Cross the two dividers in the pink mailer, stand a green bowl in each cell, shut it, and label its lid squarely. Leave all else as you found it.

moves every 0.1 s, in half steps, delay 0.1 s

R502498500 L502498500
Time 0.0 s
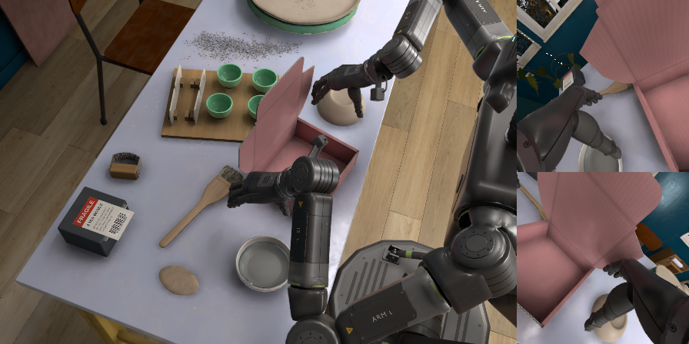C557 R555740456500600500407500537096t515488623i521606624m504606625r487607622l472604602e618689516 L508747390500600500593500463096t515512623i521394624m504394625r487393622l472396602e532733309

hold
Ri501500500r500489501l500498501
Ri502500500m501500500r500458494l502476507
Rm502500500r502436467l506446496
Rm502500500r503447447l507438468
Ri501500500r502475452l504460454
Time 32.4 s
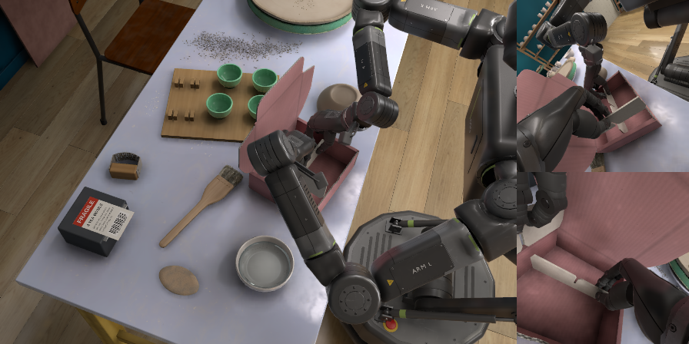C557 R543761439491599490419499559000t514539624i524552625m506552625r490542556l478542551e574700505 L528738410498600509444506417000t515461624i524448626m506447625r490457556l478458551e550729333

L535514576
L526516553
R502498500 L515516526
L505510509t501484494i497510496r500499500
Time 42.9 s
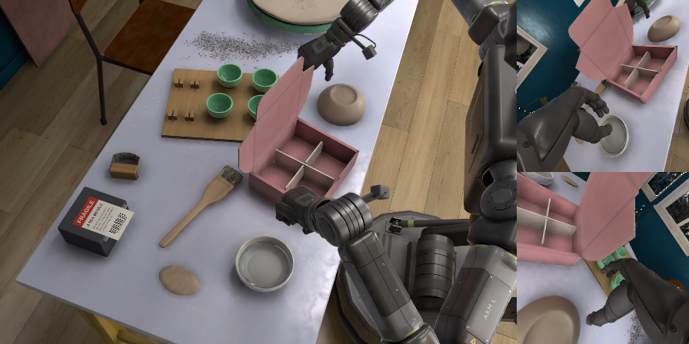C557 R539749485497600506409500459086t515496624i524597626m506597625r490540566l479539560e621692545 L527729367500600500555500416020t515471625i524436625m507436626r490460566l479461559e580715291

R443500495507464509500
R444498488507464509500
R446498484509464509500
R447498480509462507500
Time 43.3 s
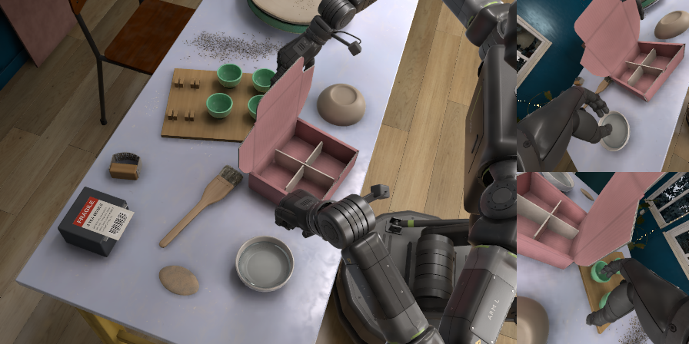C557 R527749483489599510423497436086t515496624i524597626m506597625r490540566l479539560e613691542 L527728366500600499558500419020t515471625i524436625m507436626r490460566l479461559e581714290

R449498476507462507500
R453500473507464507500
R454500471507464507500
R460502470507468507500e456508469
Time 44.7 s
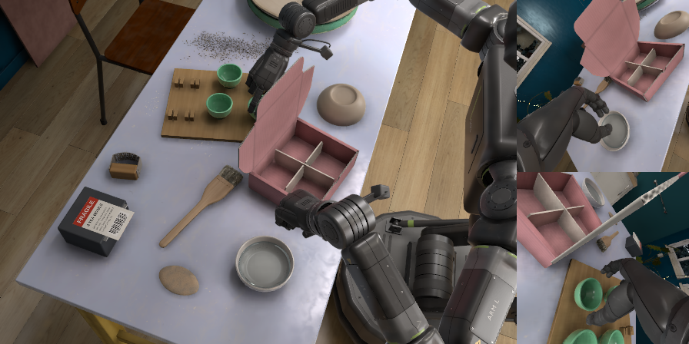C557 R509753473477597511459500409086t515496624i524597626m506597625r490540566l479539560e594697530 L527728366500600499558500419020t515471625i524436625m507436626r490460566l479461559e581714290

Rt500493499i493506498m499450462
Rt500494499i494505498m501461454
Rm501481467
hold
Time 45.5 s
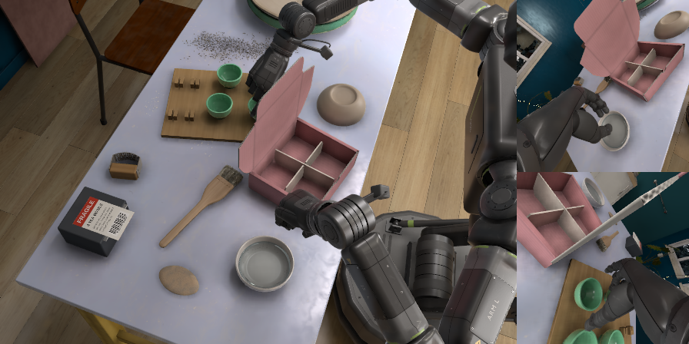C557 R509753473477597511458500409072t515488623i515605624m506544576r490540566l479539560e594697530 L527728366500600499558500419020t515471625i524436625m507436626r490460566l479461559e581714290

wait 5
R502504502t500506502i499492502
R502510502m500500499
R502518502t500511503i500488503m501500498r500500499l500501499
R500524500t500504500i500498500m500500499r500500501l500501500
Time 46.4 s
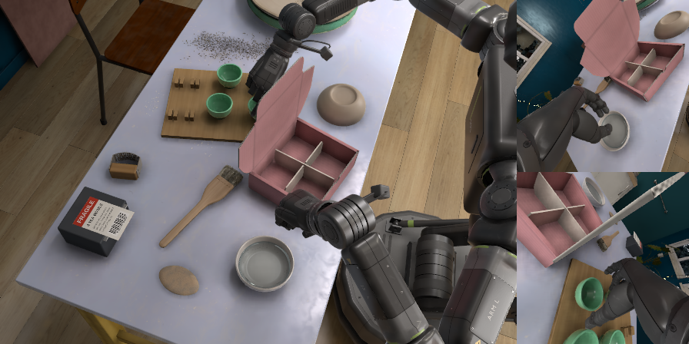C557 R509754473477597511458500409065t515492624i515599625m506544575r490540566l479539560e594698530 L527728366500600499558500419020t515471625i524436625m507436626r490460566l479461559e581714290

R500526500t500503501i500496501r499500500
R502526500t500496499i500502499m500500501r500500501l500500501
R502522502t500502499i500496499
R502514502t500508499i500492499
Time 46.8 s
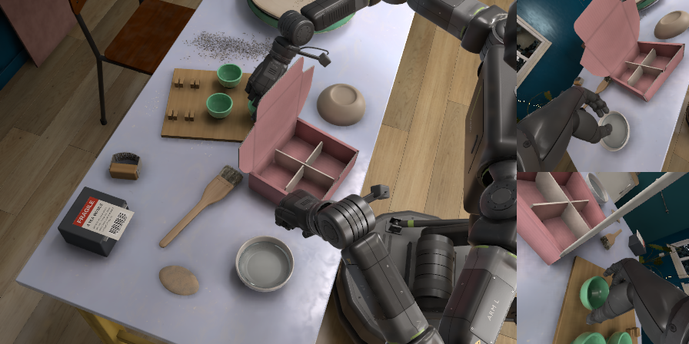C557 R509760473477597511459500409058t515496625i515595626m506544574r490540566l478540560e593701530 L527728366500600499558500419020t515471625i524436625m507436626r490460566l479461559e581714290

R502506502i500490499
Rt500509499i500495500
Rt500509500i500494500
Rt500503500l501500499
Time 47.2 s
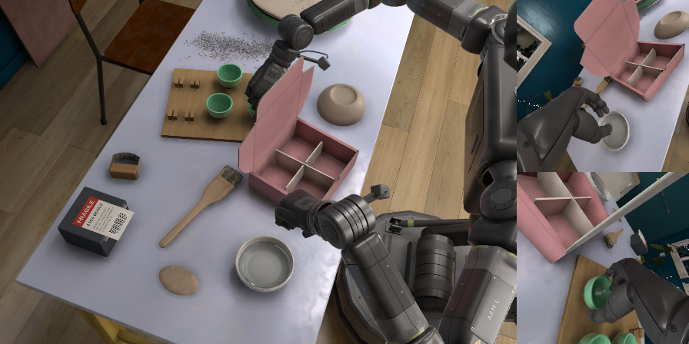C557 R509762473477597511458500409046t515504624i515587625m506544574r490540566l478539560e593702530 L527728366500600499558500419020t515471625i524436625m507436626r490460566l479461559e581714290

Rt500506501i501489500m500500497r500500497l501500498
Rt501512500i502483499l501500497
Rt500514500m500500497r500500497
Rt501516500i501485499m500500497r500500497l500500497
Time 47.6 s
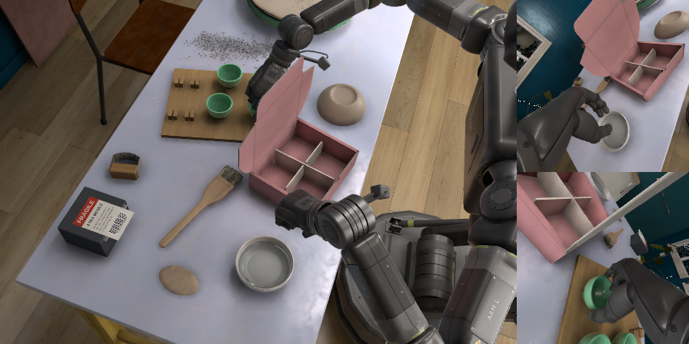C557 R509762473477597511458500409045t515504625i515584625m506544572r490540564l479539558e593702530 L527728366500600499558500419020t515471625i524436625m507436626r490460566l479461559e581714290

Rm500500497r500500497
Rm500500497r500500497l500500498
R502496500m500500497r500500497l501501498
R502490500
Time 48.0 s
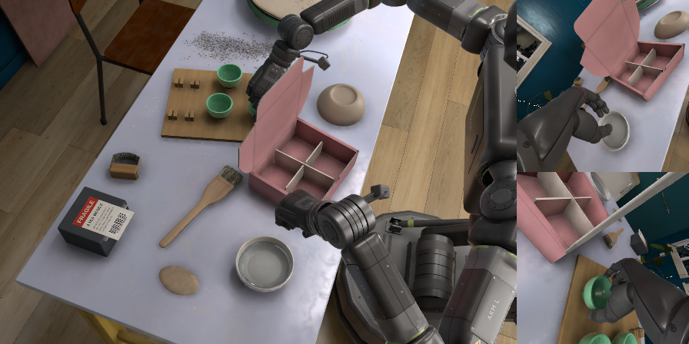C557 R509762473477597511458500409045t515504625i515584625m506544569r490540561l479540555e593702530 L527728366500600499558500419020t515471625i524436625m507436626r490460566l479461559e581714290

R502478500m500500497r500501497l500501498e500484502
R506458503e505476506
R513444511500502500500m500500497l500500498e511472511
R529440525498508502500e533472526
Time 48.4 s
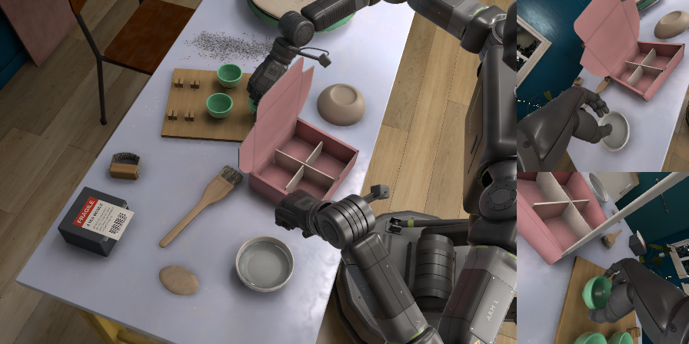C557 R509758473477597511459500409045t515504625i515584625m506544566r491541558l479541553e594699530 L527728366500600499558500419020t515471625i524436625m507436626r490460566l479461559e581714290

R551452540496512500500m500501498r499501499l500501499e557476542
R572466552494516503500
R591478554494520503500
R602484543496522500500r500501499
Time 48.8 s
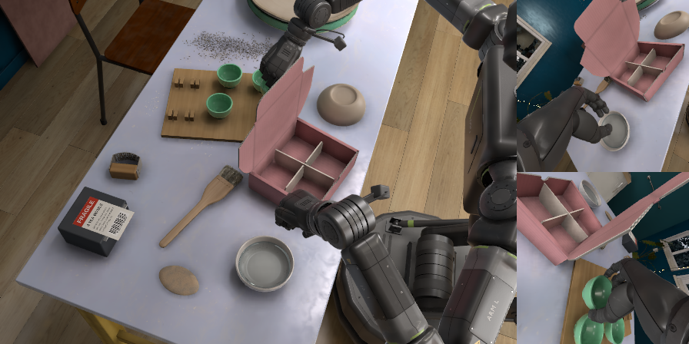C557 R521748482476596511450497414045t515504625i515584625m506545563r490542557l478542552e611694542 L527728366500600500558500419020t515471625i524436625m507436626r490460566l479461559e581714290

R603484524496522500500
R604484498496524500500
R597484473498526500500
R576486441498526500500e516486502
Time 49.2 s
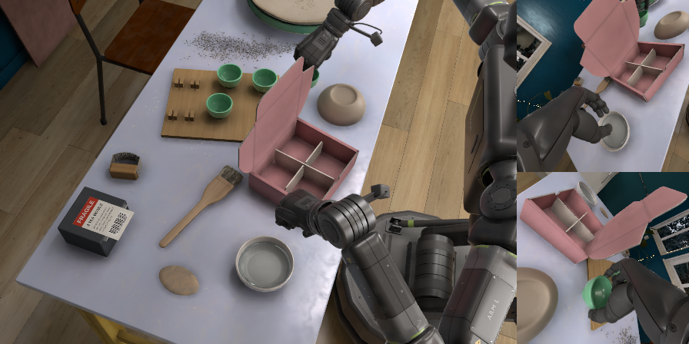C557 R540745486477597511437494422045t515504625i515584625m506545563r490542556l478542551e627694547 L527728366500600499558500419020t515471625i524436625m507436626r490460566l479461559e581714290

R555488415500526500500e467484492
R524490399500524498500
R498492392500524498500
R473494392502524498500
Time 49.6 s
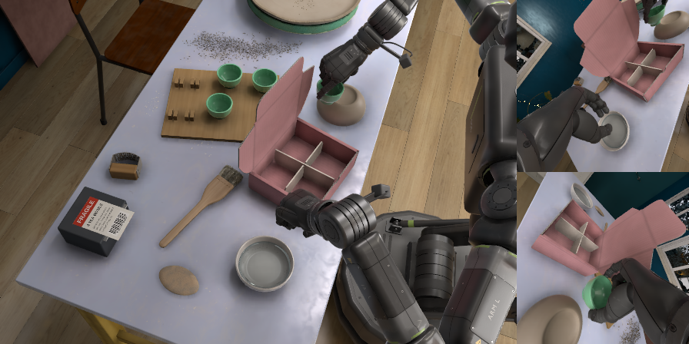C557 R552743471479596515424494435045t515504625i515584625m506545563r490542556l478542551e622691546 L527728366500600499558500419020t515471625i524436625m507436626r490460566l479461559e581714290

R460496396502526498500e355482410
R448496401502526498500e369482398
R439496406502524498500e389486394
R433498411502522498500e405496388
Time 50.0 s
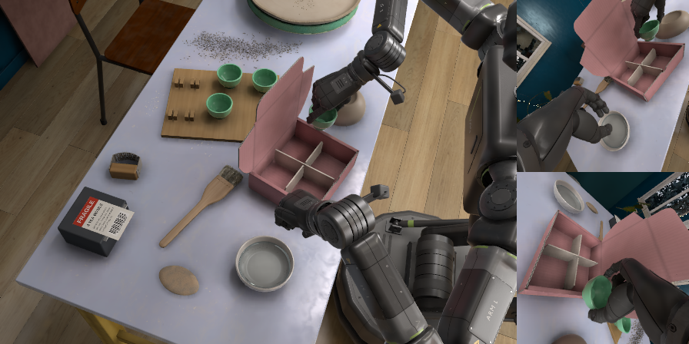C557 R544743449484597520414496450045t515504625i515584625m506545563r490542556l478542551e592688528 L527728366500600499558500419020t515471625i524436625m507436626r490460566l479461559e581714290

R428500416502522498500e421496392
R425502424500522498500
R428504432500520498500
R444516450500516498500
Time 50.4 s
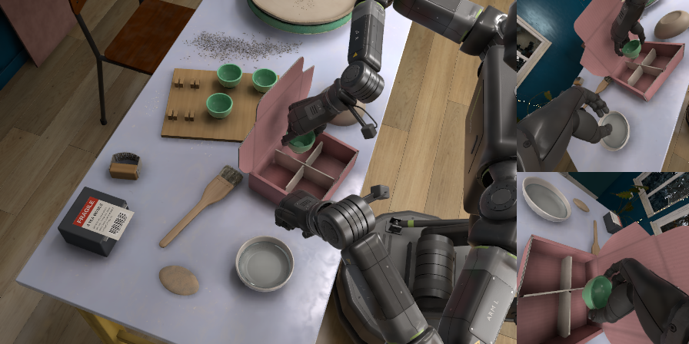C557 R527743429491597524406499467045t515504625i515584625m506545563r490542556l478542551e572688500 L527728365500600499558500419020t515471625i524436625m507436626r490460566l479461559e581714290

R462524468500510500500
R482526488500506502500
R496520498
R500508502
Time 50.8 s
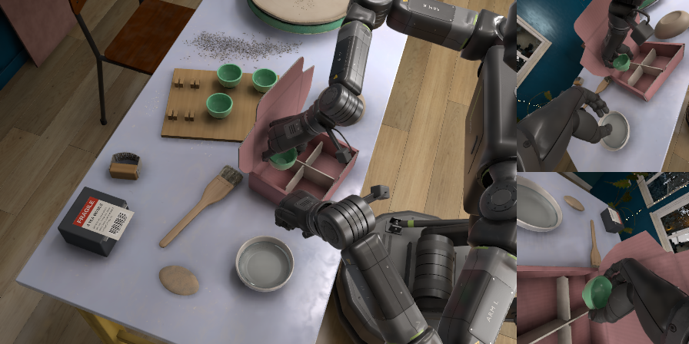C557 R520748423494597525404500473045t515504625i515584625m506545563r490542556l478542551e569691493 L527728365500600499558500419020t515471625i524436625m507436626r490460566l479461559e581714290

hold
R502498502
hold
hold
R502502502500502500500t502516499r500501500l500500499
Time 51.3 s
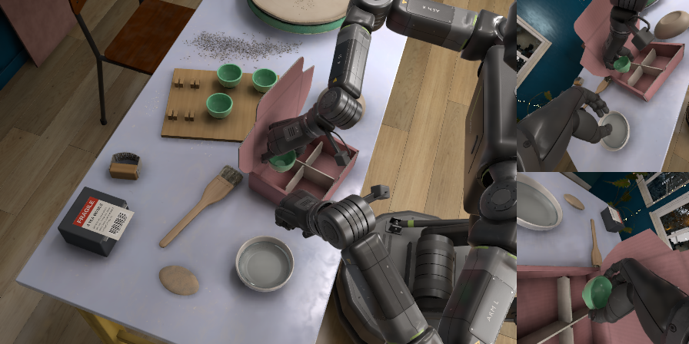C557 R519749423493597525404500474045t515504625i515584625m506545563r490542556l478542551e569692493 L527728366500600499558500419020t515471625i524436625m507436626r490460566l479461559e581714290

R500508502500506500500
R498520502500508500500e494506487
R498530502500508500500
R500538500
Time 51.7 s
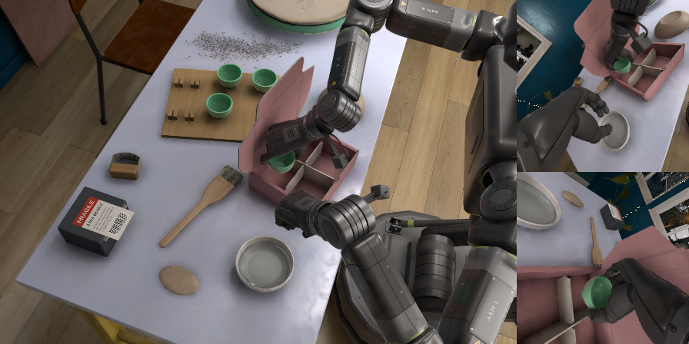C557 R519753423494597525403500478045t516505624i515584625m506545563r490543556l478542551e569693492 L527728366500600499558500419020t515471625i524436625m507436626r490460566l479461559e581714290

R502540500
R504538502
R504534502t500512500i500489499
R502524502t500504500i500496500
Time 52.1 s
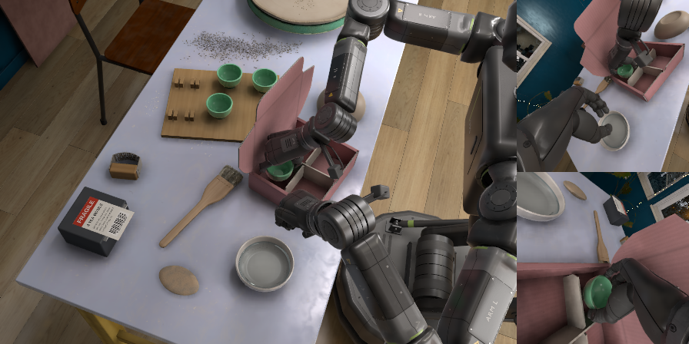C557 R519760423495597525402500479045t516505624i515584625m506545563r490543556l478542551e568698491 L527728366500600499558500419020t515471625i524436625m507436626r490460566l479461559e581714290

R502514502t500499500i500501500
R500504502t500498500
Rt500498500i500502500
Rt500498500i500502500
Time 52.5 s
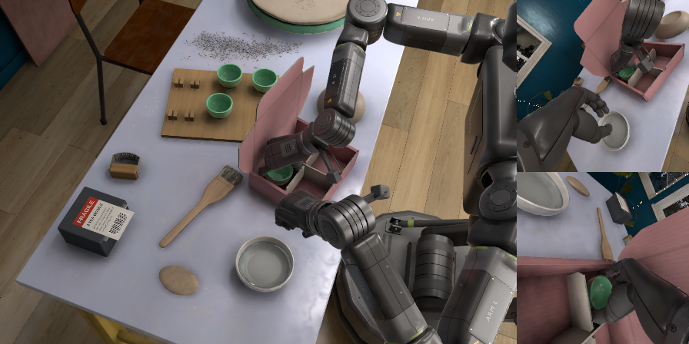C557 R519765423494597525402500479048t516503624i515586625m506545563r490543556l478542551e568700491 L527728366500600499558500419020t515471625i524436625m507436626r490460566l479461559e581714290

Rt500496500i500506500m500500502r500499501l500499501
Rt499497500m500499505r500500503l501497503
Rt499500500m500500506r500499504l500499504
Rm500500506r500499503l501499503
Rm500500506r500497504l501500506
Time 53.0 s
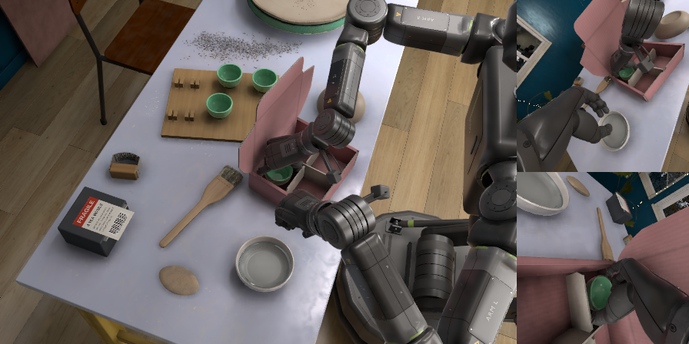C557 R519765423495597525402500479054t516499624i515592625m506544567r490543559l478539553e568700491 L527728366500600499558500419020t515471625i524436625m507436626r490460566l479461559e581714290

Rm500499505r500498504
R502490502
R502480502r500500502l500500502
R502464502r500500502e500476500
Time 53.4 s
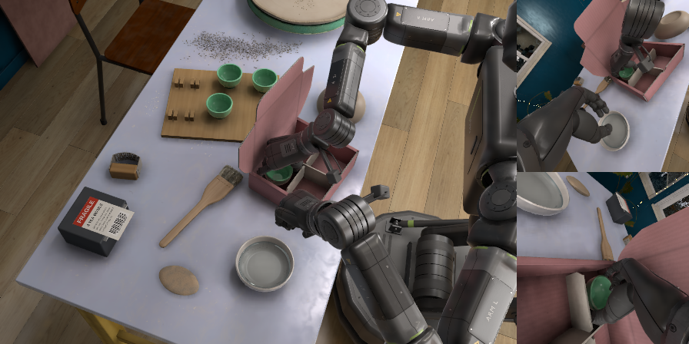C557 R519764423495597525402500479052t515501624i515592625m506544574r490540564l479539559e568699491 L527728366500600499558500419020t515471625i524436625m507436626r490460566l479461559e581714290

R504452504t500498500i500502500r500500502e502468502
R516446514500498500500t500495500i500505500e506466515
R530450529500494498500i500505500
R550464551500490498500
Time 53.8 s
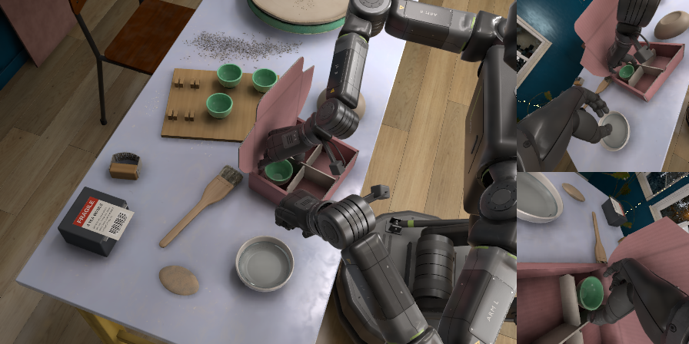C557 R520755424494597525402500478055t515499624i515594625m506544574r490540566l479539560e569694493 L527728365500600500558500419020t515471625i524436625m507436626r490460566l479461559e581714290

R566478569500488498500
R578488582500486496500e551488597
R578492586500486496500e562488600
R576496586500484496500e572494598 L502498500500500500500
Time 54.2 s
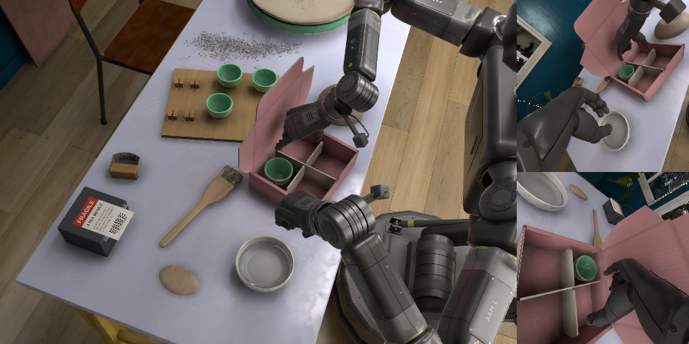C557 R534750439493597524405501469060t515496624i515597625m506544574r490540566l479539560e580690515 L527728366500600500558500419020t515471625i524436625m507436626r490460566l479461559e581714290

R575500588500484496500e581500595
R569498593500484496500e598500595
R562498598498486498500e615504593
R548500603498486498500e629506586
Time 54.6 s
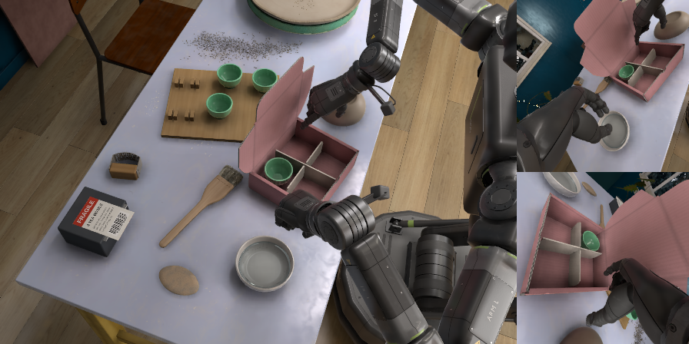C557 R549750458492597523409503458060t515496624i515597625m506544574r490540566l479539560e601690535 L527728366500600500558500419020t515471625i524436625m507436626r490460566l479461559e581714290

R530502605500484498500
R500500603500486500500
R471500596498488502500
R441500581498490502500
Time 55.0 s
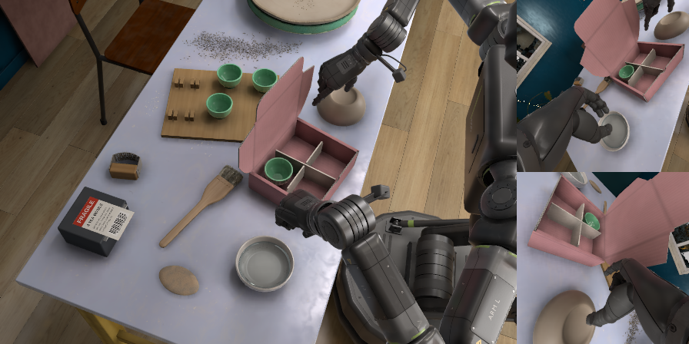C557 R553750480490597521414502449060t515496624i515597625m506544574r490540566l479539560e625693547 L527728366500600500558500419020t515471625i524436625m507436626r490460566l479461559e581714290

R417500566500492504500
R401498550e458492487
R396496540502496504500e443488480
R393492533
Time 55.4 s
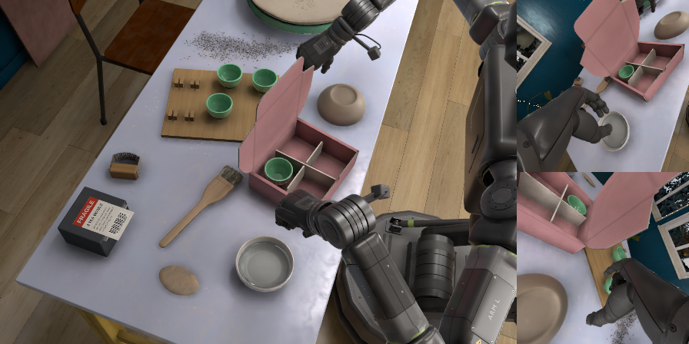C557 R535750493487597520417501445060t515496624i515597625m506544574r490540566l479539560e619692545 L527728366500600500558500419020t515471625i524436625m507436626r490460566l479461559e581714290

R398494526502498504500
R415504518502498502500
R437510513
R465514508500498502500
